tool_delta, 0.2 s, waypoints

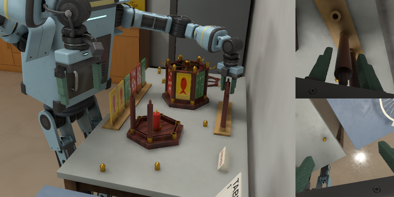R -172 318 736, 0 100 0, -54 0 -84, 110. L 376 553 1313, 0 100 0, 64 0 -77, 42. Base. Camera 690, 0 42 91, 100 0 0

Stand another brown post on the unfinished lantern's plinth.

R500500499500500500500 L500500500499500502460 B499500500
